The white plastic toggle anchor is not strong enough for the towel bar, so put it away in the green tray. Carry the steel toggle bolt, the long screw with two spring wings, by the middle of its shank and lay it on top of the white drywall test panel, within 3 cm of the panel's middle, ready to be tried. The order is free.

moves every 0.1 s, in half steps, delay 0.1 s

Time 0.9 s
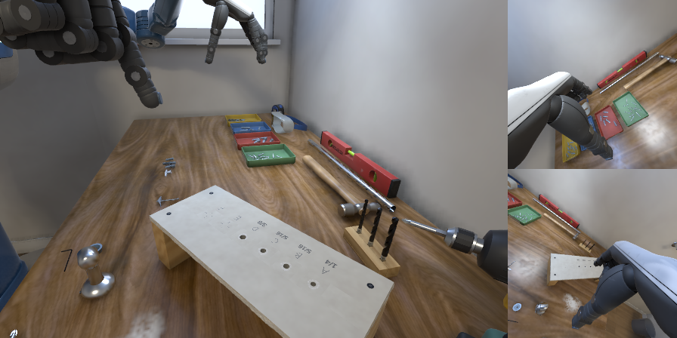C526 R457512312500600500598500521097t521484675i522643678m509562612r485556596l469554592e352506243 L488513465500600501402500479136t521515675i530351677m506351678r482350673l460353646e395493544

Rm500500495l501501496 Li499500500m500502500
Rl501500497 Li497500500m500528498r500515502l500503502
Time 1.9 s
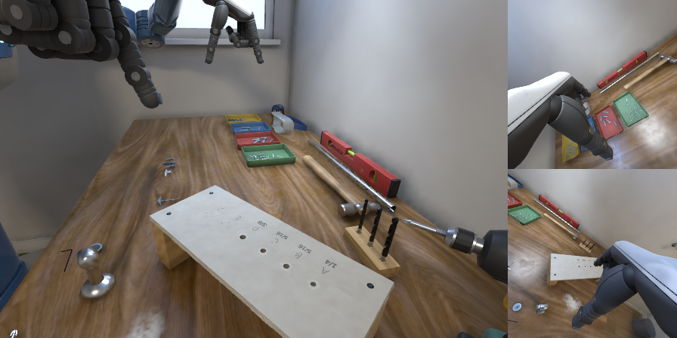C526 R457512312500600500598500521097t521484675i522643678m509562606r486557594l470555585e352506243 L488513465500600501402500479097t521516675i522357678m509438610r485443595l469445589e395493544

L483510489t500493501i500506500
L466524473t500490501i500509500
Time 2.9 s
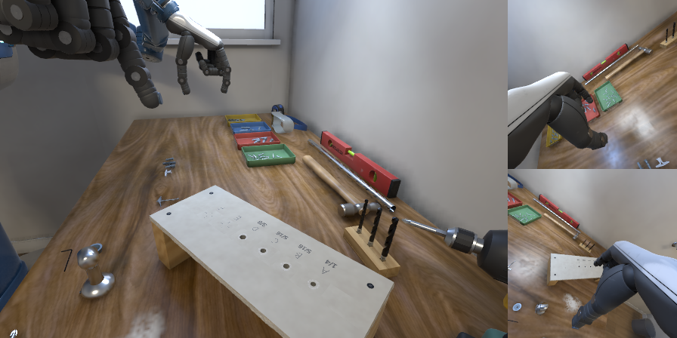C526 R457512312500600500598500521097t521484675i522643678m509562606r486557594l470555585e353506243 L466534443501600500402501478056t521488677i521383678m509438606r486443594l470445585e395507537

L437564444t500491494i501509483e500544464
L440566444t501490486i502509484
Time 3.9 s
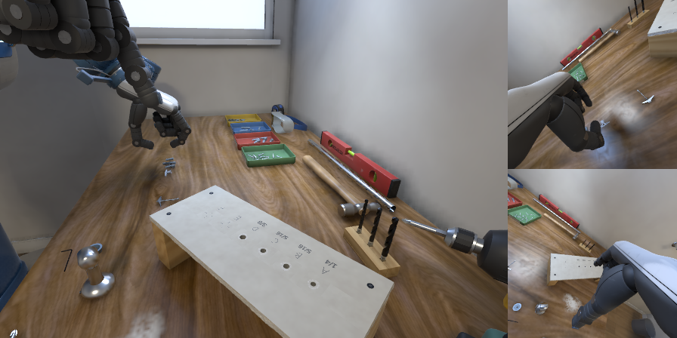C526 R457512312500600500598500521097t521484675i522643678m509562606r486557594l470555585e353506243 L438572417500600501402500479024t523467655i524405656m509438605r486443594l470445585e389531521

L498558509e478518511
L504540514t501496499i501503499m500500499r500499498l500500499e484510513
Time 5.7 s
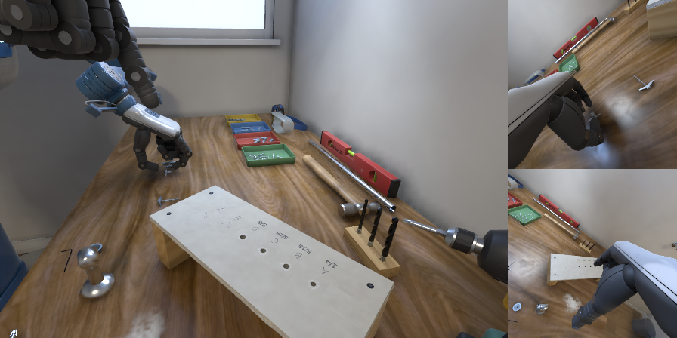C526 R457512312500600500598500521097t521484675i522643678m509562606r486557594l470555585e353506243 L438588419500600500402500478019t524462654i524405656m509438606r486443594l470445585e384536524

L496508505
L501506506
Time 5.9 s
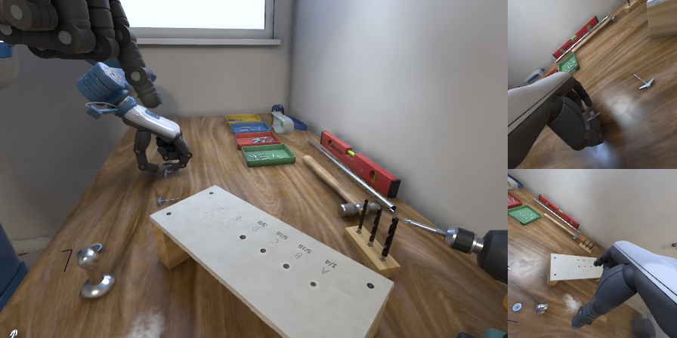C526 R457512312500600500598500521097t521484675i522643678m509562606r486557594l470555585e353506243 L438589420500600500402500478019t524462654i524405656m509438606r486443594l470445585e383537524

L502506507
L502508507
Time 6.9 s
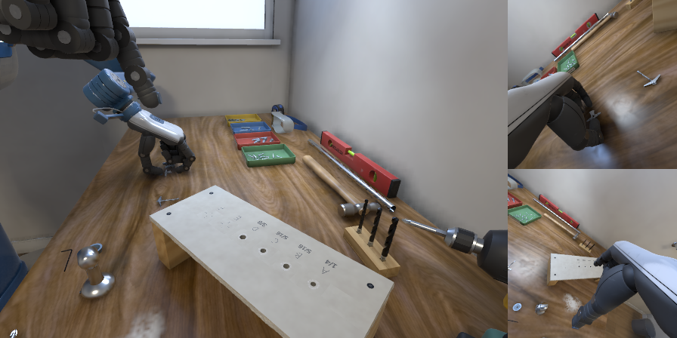C526 R457512312500600500598500521097t521484675i522643678m509562606r486557594l470555585e353506243 L439592421500600500402500479019t524462654i524405656m509438606r486443594l470445585e381537526

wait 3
Lt500499500
Lt500495500i500504500
hold
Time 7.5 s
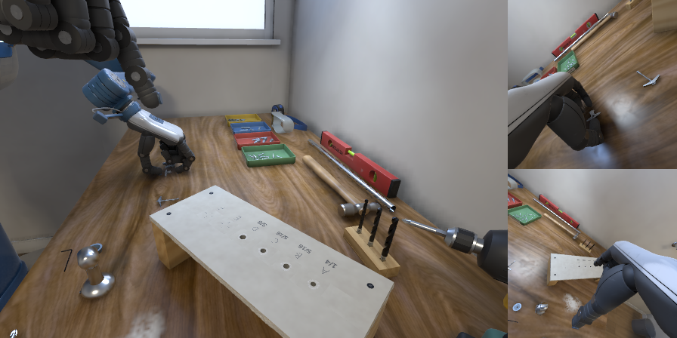C526 R457512312500600500598500521097t521484675i522643678m509562606r486557594l470555585e353506243 L439592421500600500402500478019t524462654i524405656m509438606r486443594l470445585e381537526

Li500505500
Lt500498500i500505500
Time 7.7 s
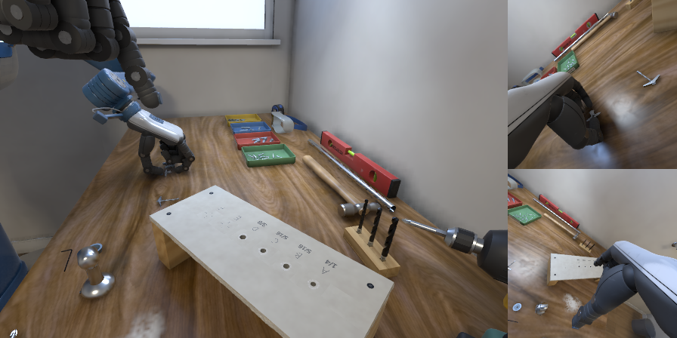C526 R457512312500600500598500521097t521484675i522643678m509562606r486557594l470555585e353506243 L439592421500600500402500478014t524459654i524408656m509438606r486443594l470445585e381537526

hold
Lt500498500i500505500
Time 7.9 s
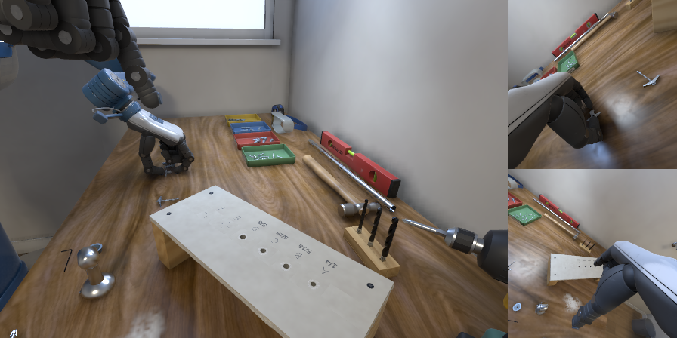C526 R457512312500600500598500521097t521484675i522643678m509562606r486557594l470555585e353506243 L439592421500600500402500478012t524457654i525410656m509438606r486443594l470445585e381537526

Lt500498500i500505500
Lt500497500
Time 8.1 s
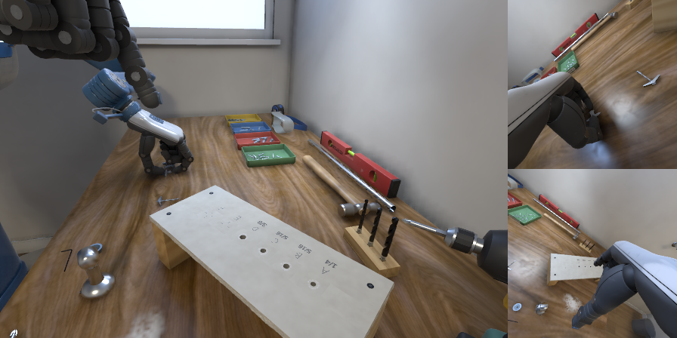C526 R457512312500600500598500521097t521484675i522643678m509562606r486557594l470555585e353506243 L439592421500600500402500478010t524456654i525412656m509439605r486443594l470445585e381537526

Lt500497500i500505500
Lt500496500i500505500
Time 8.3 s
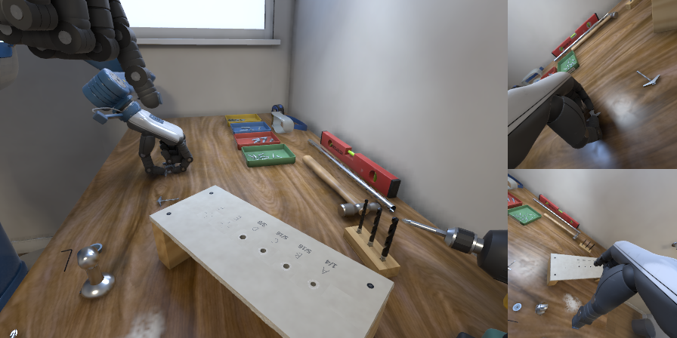C526 R457512312500600500598500521097t521484675i522643678m509562606r486557594l470555585e353506243 L439592421500600500402500478007t524455654i525415656m509439605r486443594l470445585e381537526

Lt500496500
Lt500496500i500505500
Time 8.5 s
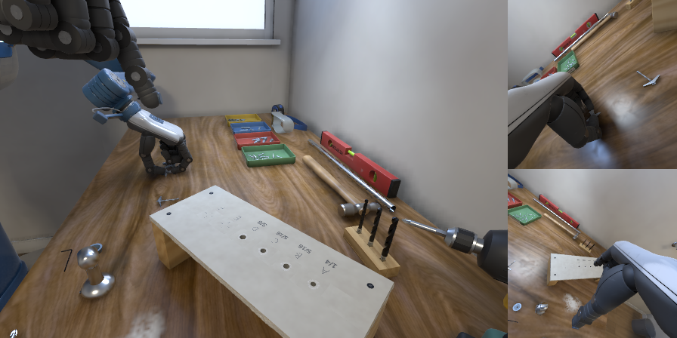C526 R457512312500600500598500521097t521484675i522643678m509562606r486557594l470555585e353506243 L439592421500600500402500478004t524453654i525417657m509439605r486443594l470445585e381537526

Lt500500499i500501499
Lt501498498i501503498m500500497r500500497l500499497
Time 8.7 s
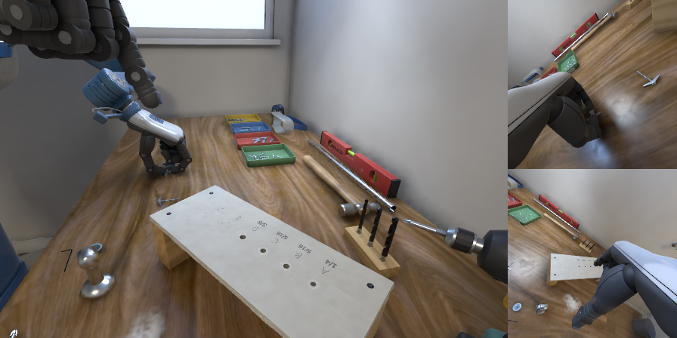C526 R457512312500600500598500521097t521484675i522643678m509562606r486557594l470555585e353506243 L439592421500600500402500478002t524452655i526418657m509439605r486443594l470445585e381537526

Lt501497498i501503498m500501495r500500496l501500496
Lt501496499i501504499r500500496l501500496
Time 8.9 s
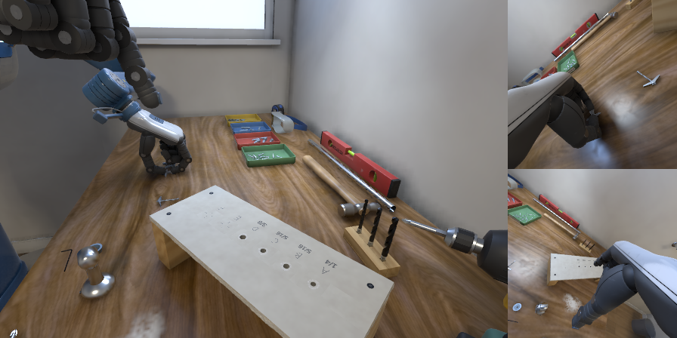C526 R457512312500600500598500521097t521484675i522643678m509562606r486557594l470555585e353506243 L439592421500600500402500478003t524452655i526418656m509438605r486443593l470445584e381537526

L499500502m500500495r500500496l501499496
Lm500500495r500500496l501499496
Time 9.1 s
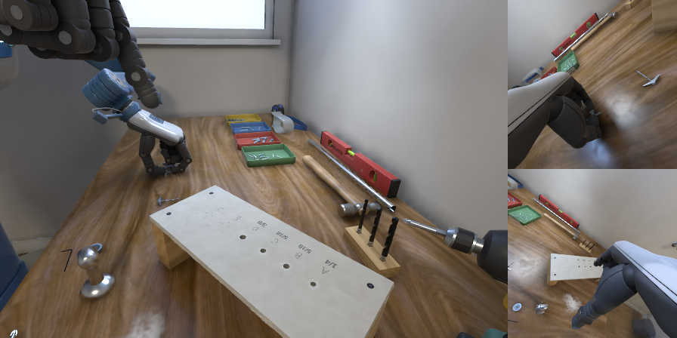C526 R457512312500600500598500521097t521484675i522643678m509562606r486557594l470555585e353506243 L439592421500600500402500478002t524452655i526419656m509439601r486443590l470445581e381537526

Lr500500496
Lm500500496r500499496l500499497
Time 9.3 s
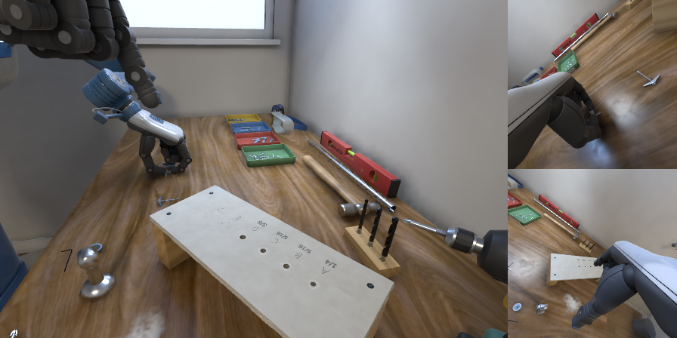C526 R457512312500600500598500521097t521484675i522643678m509562606r486557594l470555585e353506243 L439592421500600500402500479002t524452655i526419657m509439598r486443588l470444579e381537526

hold
Lm500499497r499499497l500499498
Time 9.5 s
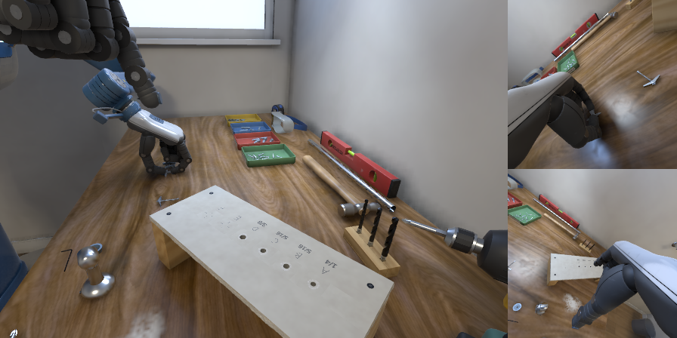C526 R457512312500600500598500521097t521484675i522643678m509562606r486557594l470555585e353506243 L439592421500600500402500479002t524452655i526419657m509439596r487443585l470443577e381537526

Lm500499497r499498498l500499498
hold
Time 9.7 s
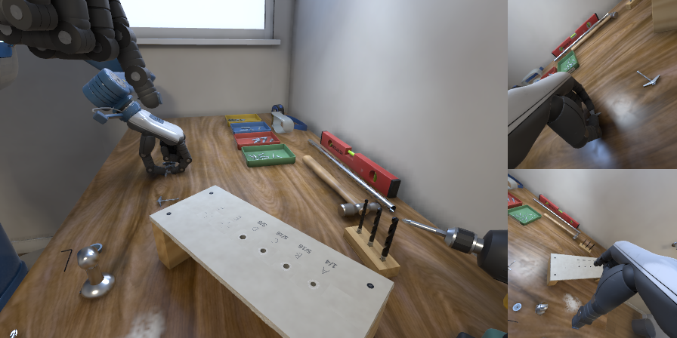C526 R457512312500600500598500521097t521484675i522643678m509562606r486557594l470555585e353506243 L439592421500600500402500479002t524452655i526419657m509439594r486442584l470442575e381537526

hold
L499496502m500499499r500499499
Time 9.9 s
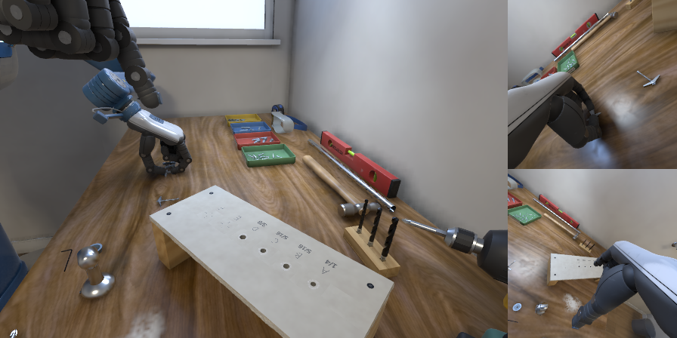C526 R457512312500600500598500521097t521484675i522643678m509562606r486557594l470555585e353506243 L439592421500600500402500479003t524452655i526419657m509438592r486441582l469442574e381537526

L499490502
L500480503
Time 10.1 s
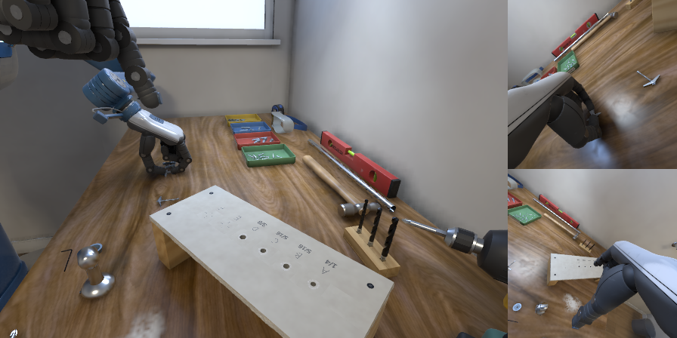C526 R457512312500600500598500521097t521484675i522643678m509562606r486557594l470555585e353506243 L439592421500600500402500479003t524452655i526419657m509438592r486441582l469442574e381537526

L502470504
L520458511
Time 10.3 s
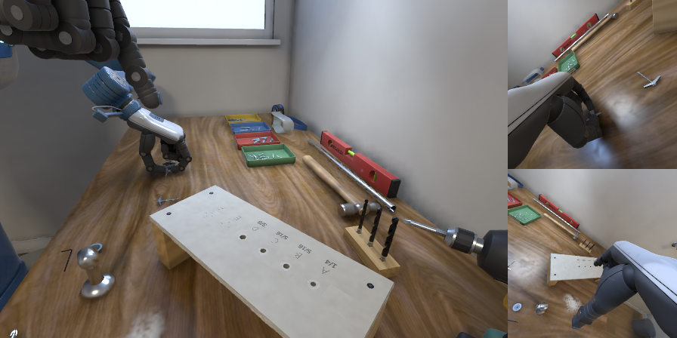C526 R457512312500600500598500521097t521484675i522643678m509562606r486557594l470555585e353506243 L439591422500600500402500478003t524452655i526419657m509437591r486440582l469442574e382537526

L544444522e522466510
L566442533e527456517
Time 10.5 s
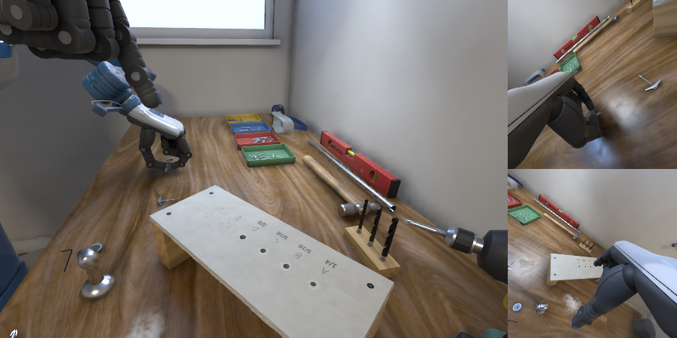C526 R457512312500600500598500521097t521484675i522643678m509562606r486557594l470555585e353506243 L441587422500600500402500479003t524452655i526419657m509437591r486440582l469442574e383536526

L580452538e523458519
L586466540e520464516
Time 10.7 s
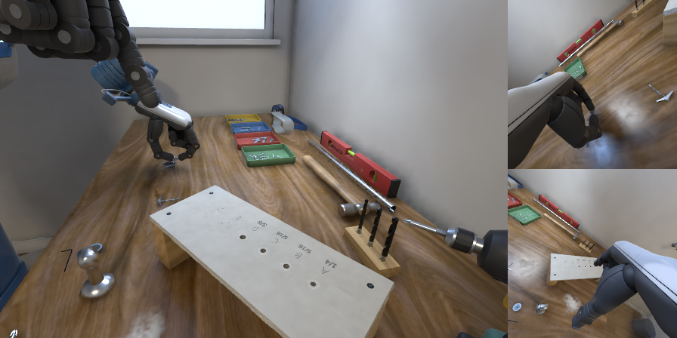C526 R457512312500600500598500521097t521484675i522643678m509562606r486557594l470555585e353506243 L448581425500600500402500478003t524452655i526419657m509437591r486440582l469442574e385531528

L589470543498500499500e517466514
L589478543e514468511
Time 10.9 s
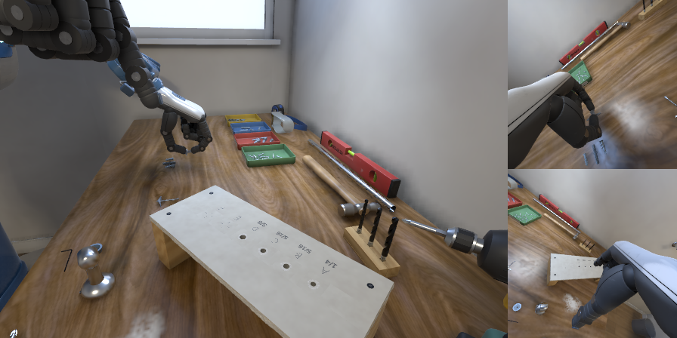C526 R457512312500600500598500521097t521484675i522643678m509562606r486557594l470555585e353506243 L457577429499600500402500479003t524452655i526419657m509437591r486440582l469442574e388527530

L592482543e514470508
L593488544e515476504
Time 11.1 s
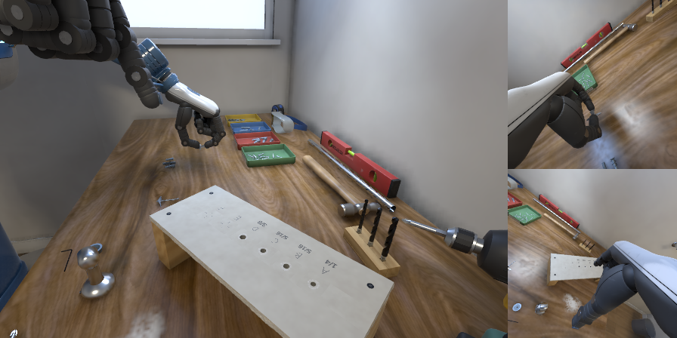C526 R457512312500600500598500521097t521484675i522643678m509562606r486557594l470555585e353506243 L466575434499600500402499479003t524452655i526419657m509437591r486440582l469442574e389524531

L593492544e516478500
L592498545500502497500
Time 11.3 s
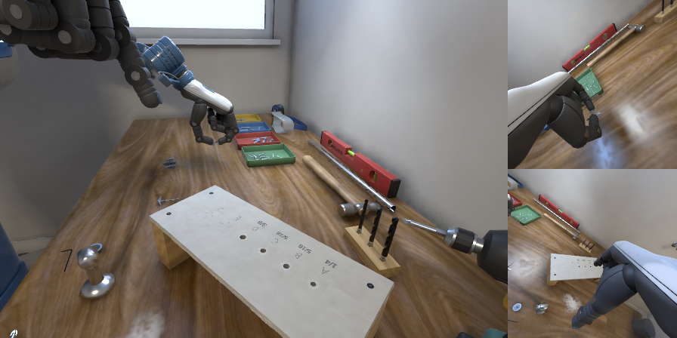C526 R457512312500600500598500521097t521484675i522643678m509562606r486557594l470555585e352506243 L476574438499600500402499479003t524452655i526419657m509437591r486440582l469442574e391521532

L590500544
L590508544
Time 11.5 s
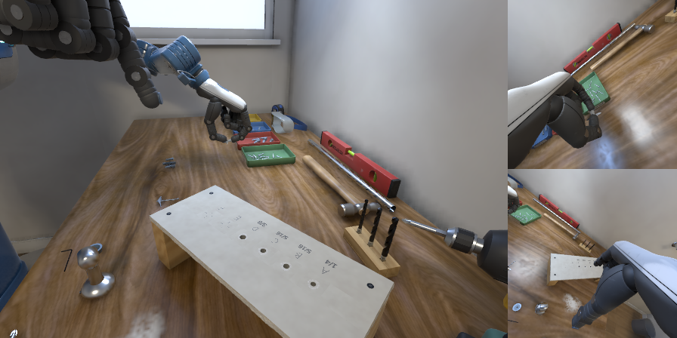C526 R457512312500600500598500521097t521484675i522643678m509562606r486557594l470555585e353506243 L486573443499600500402499479003t524452655i526419657m509437591r486440582l469442574e393518531

L590514541e519486482
L589520543
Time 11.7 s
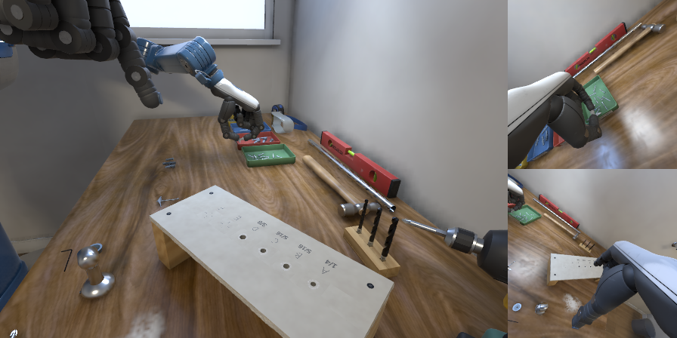C526 R457512312500600500598500521097t521484675i522643678m509562606r486557594l470555585e352506243 L495574447498600500402498480003t524452655i526419657m509437591r486440582l469442574e394517530

L584526542
L566536533
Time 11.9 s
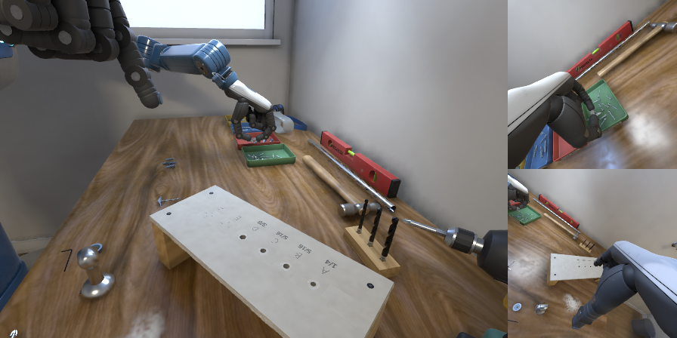C526 R457512312500600500598500521097t521484675i522643678m509562606r486557594l470555585e352506243 L505576451498600500402498480003t524452655i526419657m509437591r486440582l469442574e397515528

L548540523
L526536513
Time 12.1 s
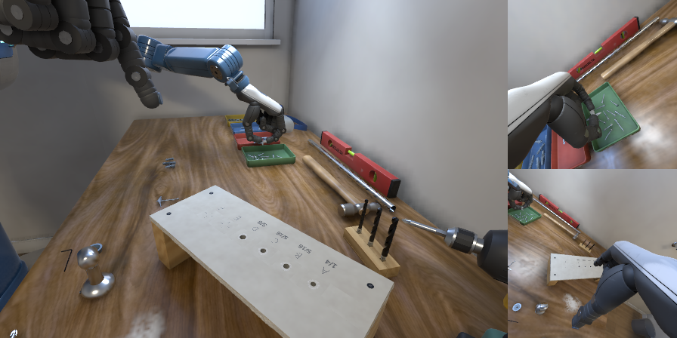C526 R457512312500600500598500521097t521484675i522643678m509562606r486557594l470555585e352506243 L512580455498600500402498480003t524452655i526419657m509437591r486440582l469442574e398515525

L509526505
L499514502
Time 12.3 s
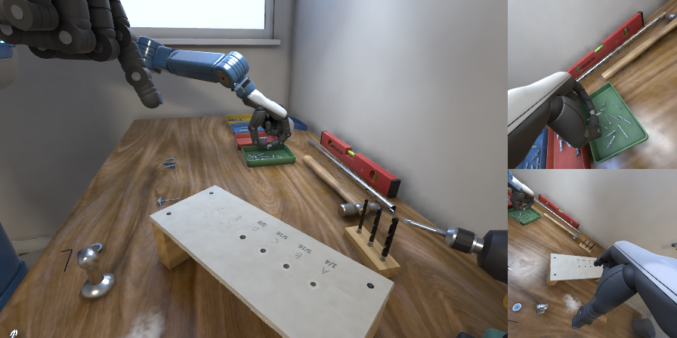C526 R457512312500600500598500521097t521484675i522643678m509562606r486557594l470555585e352506243 L516584457498600500402498480003t524452655i526419657m509437591r486440582l469442574e399516523

hold
L499500502
